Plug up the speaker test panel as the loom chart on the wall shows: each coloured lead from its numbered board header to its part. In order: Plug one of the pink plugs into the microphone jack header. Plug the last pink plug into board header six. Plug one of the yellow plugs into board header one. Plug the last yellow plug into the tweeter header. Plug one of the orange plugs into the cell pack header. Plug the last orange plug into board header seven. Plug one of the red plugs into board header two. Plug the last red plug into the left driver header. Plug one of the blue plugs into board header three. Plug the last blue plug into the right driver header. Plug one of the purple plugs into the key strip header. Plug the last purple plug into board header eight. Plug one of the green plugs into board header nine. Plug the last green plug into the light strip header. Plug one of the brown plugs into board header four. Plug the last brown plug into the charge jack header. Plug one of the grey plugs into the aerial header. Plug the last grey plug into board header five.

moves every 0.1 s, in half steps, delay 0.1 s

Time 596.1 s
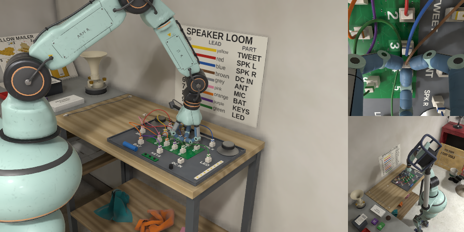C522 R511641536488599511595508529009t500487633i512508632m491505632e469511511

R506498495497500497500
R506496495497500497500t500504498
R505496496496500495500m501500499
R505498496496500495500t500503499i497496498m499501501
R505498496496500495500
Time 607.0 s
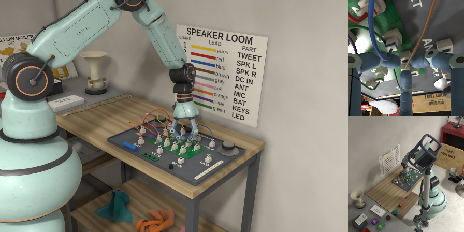C522 R514639534511597477599487493018t500483632i514508633m485509633e462510522

hold
hold
hold
hold
hold
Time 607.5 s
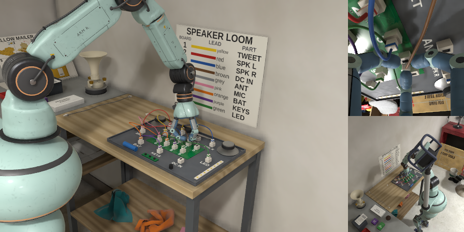C522 R514639534511597477599487493018t500483632i514508633m485509633e462510522

hold
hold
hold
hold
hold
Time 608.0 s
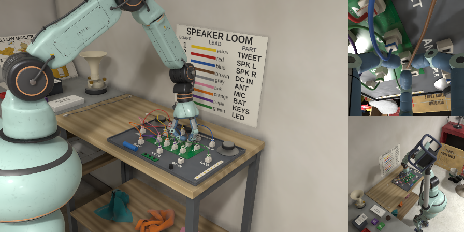C522 R514639534511597477599487493018t500483632i514508633m485509633e462510522

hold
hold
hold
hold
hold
